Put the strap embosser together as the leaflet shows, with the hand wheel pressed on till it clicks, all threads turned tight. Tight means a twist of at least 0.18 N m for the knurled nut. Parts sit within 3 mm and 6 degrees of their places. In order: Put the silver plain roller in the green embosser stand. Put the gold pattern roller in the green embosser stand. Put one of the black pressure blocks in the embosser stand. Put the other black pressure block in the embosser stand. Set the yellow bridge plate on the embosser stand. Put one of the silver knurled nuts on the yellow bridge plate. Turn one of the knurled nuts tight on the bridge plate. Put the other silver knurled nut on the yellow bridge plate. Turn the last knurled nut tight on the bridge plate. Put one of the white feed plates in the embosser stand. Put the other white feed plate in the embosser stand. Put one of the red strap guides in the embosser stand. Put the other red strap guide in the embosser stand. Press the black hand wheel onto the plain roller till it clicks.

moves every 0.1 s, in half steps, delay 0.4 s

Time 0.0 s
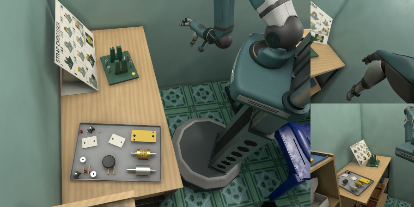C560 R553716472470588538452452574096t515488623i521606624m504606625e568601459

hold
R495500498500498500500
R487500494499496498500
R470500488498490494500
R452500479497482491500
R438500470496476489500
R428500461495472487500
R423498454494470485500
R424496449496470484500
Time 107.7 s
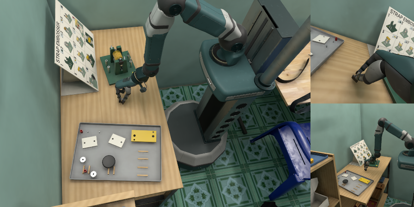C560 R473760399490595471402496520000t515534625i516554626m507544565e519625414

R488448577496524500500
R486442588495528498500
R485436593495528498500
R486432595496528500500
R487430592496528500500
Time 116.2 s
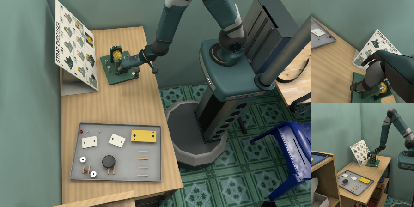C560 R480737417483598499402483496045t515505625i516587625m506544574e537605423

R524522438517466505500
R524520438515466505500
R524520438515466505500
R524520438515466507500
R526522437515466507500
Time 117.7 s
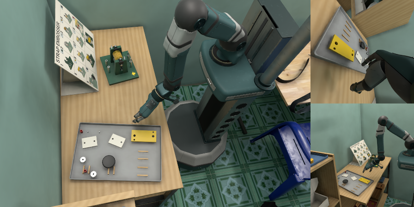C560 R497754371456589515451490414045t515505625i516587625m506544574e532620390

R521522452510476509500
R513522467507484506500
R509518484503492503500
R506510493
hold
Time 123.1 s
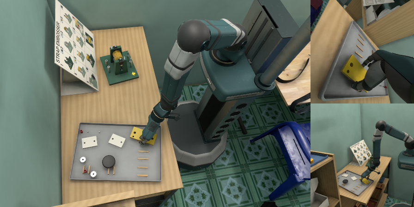C560 R503766351472595513455499411036t515511624i515579625m506545562e534628377

R506500500508478516500
R504500500504486511500
hold
hold
R500496500t501514499i501487498m500500501
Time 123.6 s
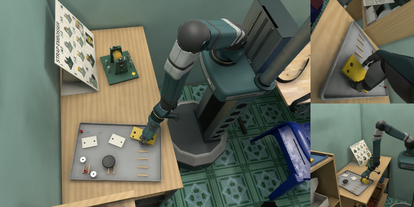C560 R503766351468594514459500409036t515511624i515579625m506545562e535628377

R500490500t501521497i502480496
R500486500t501522497i502478496
R500482500t501523497i502478496
R500476500
R500470500
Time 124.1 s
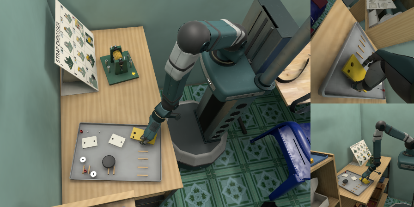C560 R503766351465593513463499407036t515511624i515579625m506545563e535628377

R500472500
R501478502
R501486502
hold
hold
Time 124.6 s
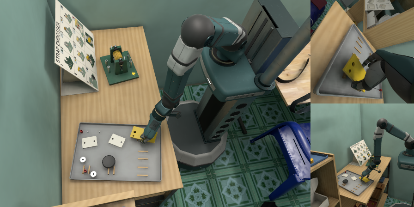C560 R503761351464593513463499407036t516511624i516579625m506545563e537624379

hold
hold
hold
hold
R494494513500504500500
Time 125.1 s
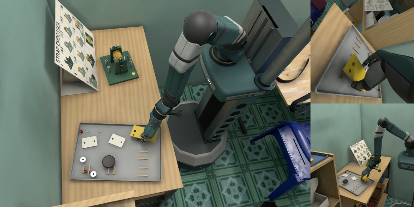C560 R503759351465593513463499407036t516511624i516579625m506545563e538621380

R488488530500508500500
R478478557500514500500
R470472581501520502500
R465466596501524502500
R461462602501526502500t500523497i502477496m500500499
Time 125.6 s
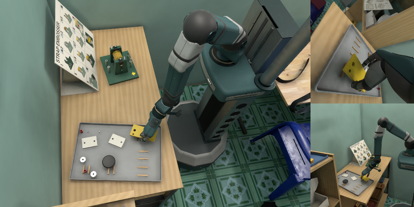C560 R503758353465593514461499408036t516511624i516579625m506545563e538621380

R461458602501528502500
R461456602501528502500
R459454603501528502500
R460454604501530502500
R460454606501528502500
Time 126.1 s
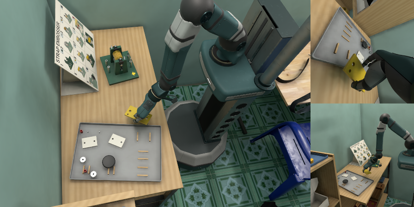C560 R495751374467592520444499417036t516511625i516579626m506545563e535614393

R460454606503528501500
R460454604503528501500
R460454604501528502500
R460454606501528502500
R460454606503526501500
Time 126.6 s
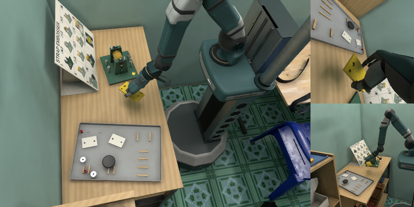C560 R485739400472592528425498433036t516511625i516579626m506545562e538605411

R460458606503524501500
R460468606503524501500
R461484608501524502500
R460498606501524502500
R466512593503520501500
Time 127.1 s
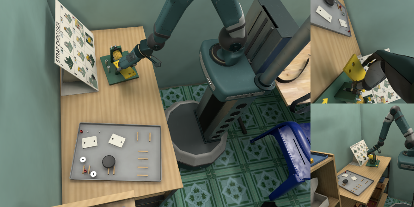C560 R475728425479592534412497453036t516511625i516579626m506545562e545599424

R474520574503514501500
R486520543
R494514519
R500508506501502502500
hold
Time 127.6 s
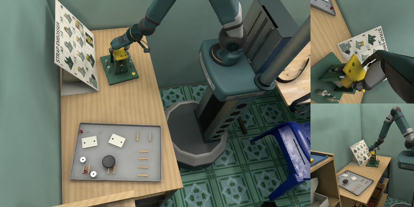C560 R466728450485591538404497471036t516511625i516579626m506545562e543601434

Rt499523496
hold
hold
hold
hold
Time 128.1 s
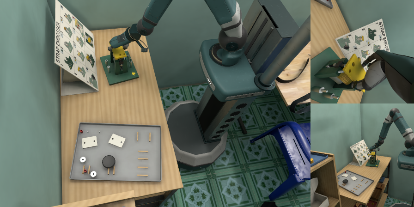C560 R465731454485591539404496473036t516511625i516579626m506545562e539604436

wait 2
R500502500
R502510499497502499500
R502514499
R500516500
R500518500
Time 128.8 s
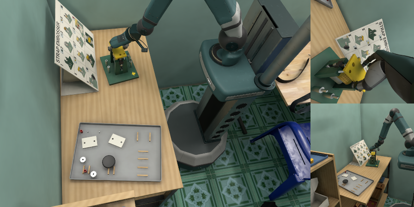C560 R465731454485591539404496473035t514512624i516579626m506545562e539604436

R500520500
R502518499t502522497i502477495
R500510500
R502504499
R500500500
